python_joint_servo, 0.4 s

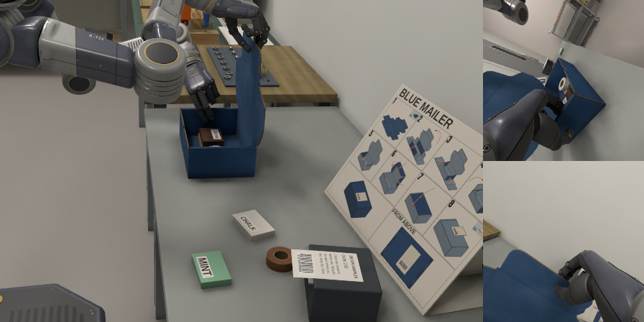R joints 12 82 -66 88 24 -91 63, 620 -18 296, 38 -3 -92, 92 -7 38, 9, tips 16 34 125, 24 56 126, 6 60 126, -10 40 66, -21 39 60. L joints 34 36 -38 80 69 -83 -92, 547 125 61, 40 -21 -89, 11 98 -17, 23, tips 15 -26 124, 24 -63 125, 6 -65 125, -10 -40 66, -22 -39 60. Torso joints 552. Base. Camera 255 -1266 649, 25 86 -45, 97 -24 7
right.servo_j([0.206, 1.440, -1.158, 1.528, 0.416, -1.581, 1.108])
right.gripper.move(0.009)
right.move_thumb(0.016, 0.034, 0.125)
right.move_index(0.024, 0.056, 0.126)
right.move_middle(0.006, 0.060, 0.126)
right.move_ring(-0.010, 0.040, 0.066)
right.move_little(-0.021, 0.039, 0.060)
left.servo_j([0.593, 0.636, -0.664, 1.391, 1.213, -1.450, -1.612])
left.gripper.move(0.023)
left.move_thumb(0.015, -0.026, 0.124)
left.move_index(0.024, -0.063, 0.125)
left.move_middle(0.006, -0.065, 0.125)
left.move_ring(-0.010, -0.040, 0.066)
left.move_little(-0.022, -0.039, 0.060)
torso.move(0.552)
base.move(0.000, 0.000, 0.000)

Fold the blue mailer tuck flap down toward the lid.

right.servo_j([0.214, 1.425, -1.178, 1.553, 0.380, -1.575, 1.126])
right.gripper.move(0.000)
right.move_thumb(0.015, 0.041, 0.125)
right.move_index(0.024, 0.057, 0.125)
right.move_middle(0.006, 0.052, 0.126)
left.servo_j([0.593, 0.636, -0.663, 1.390, 1.212, -1.449, -1.612])
left.gripper.move(0.012)
left.move_thumb(0.015, -0.031, 0.124)
left.move_index(0.024, -0.057, 0.125)
left.move_middle(0.006, -0.058, 0.125)
left.move_little(-0.021, -0.039, 0.060)
